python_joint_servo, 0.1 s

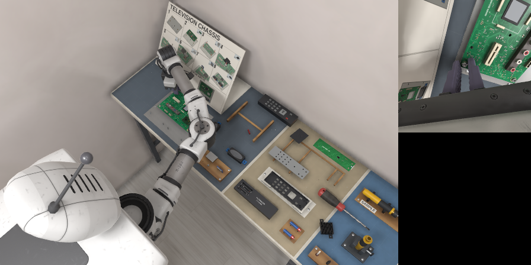R joints -8 88 -85 64 -94 94 128, 740 413 28, 0 0 -100, -84 -54 0, 14. Torso joints 540. Base. Camera 245 -395 1282, 28 41 -87, 70 -71 -10
arm.servo_j([-0.137, 1.543, -1.488, 1.112, -1.634, 1.635, 2.243])
arm.gripper.move(0.014)
torso.move(0.540)
base.move(0.000, 0.000, 0.000)

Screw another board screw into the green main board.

arm.servo_j([-0.135, 1.551, -1.501, 1.115, -1.622, 1.626, 1.676])
